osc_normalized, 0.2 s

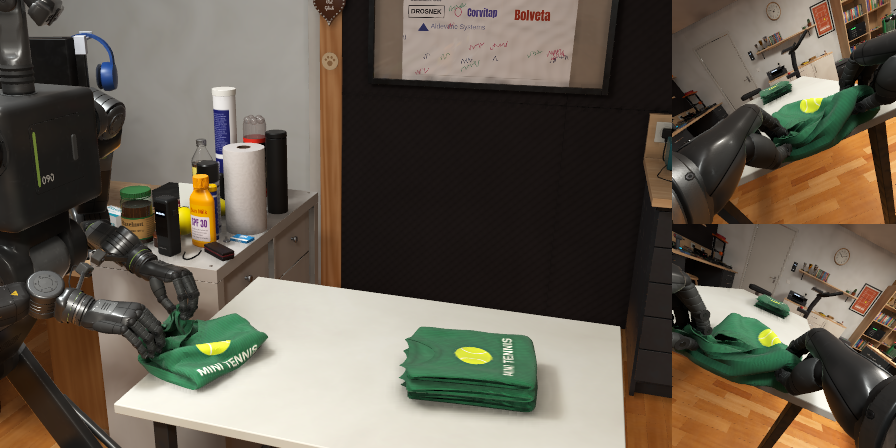R 328 -111 845, 46 29 -84, 88 -1 48, 4, tips 17 42 122, 20 62 126, 4 61 126, -13 54 122, -28 55 109. L 308 25 843, 46 -30 -83, -87 1 -49, 0, tips 16 -44 122, 20 -58 126, 4 -56 124, -13 -51 121, -27 -53 109. Base. Camera 1073 -1231 1531, -30 90 -32, 95 32 0

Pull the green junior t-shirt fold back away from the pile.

[-0.004, -0.002, -0.054, -0.003, -0.015, 0.000, 1.00, 0.000, 0.000, 0.000, 0.000, 0.000, 0.000, 0.000, 0.000, 0.000, 0.000, 0.000, 0.000, 0.000, 0.000, 0.000, -0.017, 0.010, -0.069, 0.005, -0.042, 0.007, 1.00, 0.000, 0.000, 0.000, 0.000, 0.000, 0.000, 0.000, 0.000, 0.000, 0.000, 0.000, 0.000, 0.000, 0.000, 0.000, 0.000, 0.000, 0.000]
